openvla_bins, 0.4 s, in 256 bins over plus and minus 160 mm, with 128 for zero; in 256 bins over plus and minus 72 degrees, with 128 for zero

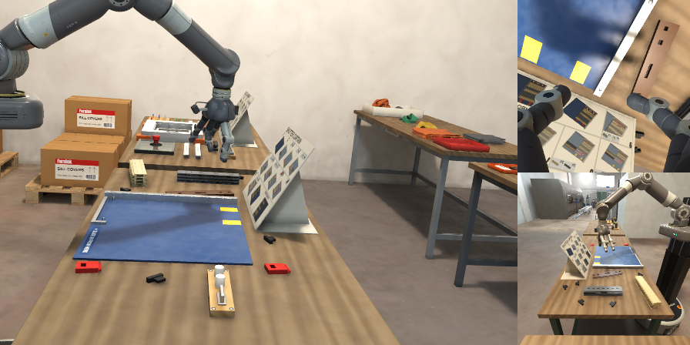R -139 -70 1777, -11 96 25, -52 -27 81, 71, tips 0 -55 176, 30 125 157, 0 39 168, -30 125 157. Base. Camera 541, 9 -97 -23

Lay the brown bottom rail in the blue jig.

123 162 209 128 139 130 89 128 135 124 128 127 129 128 124 126 128 127 129 128 128 128
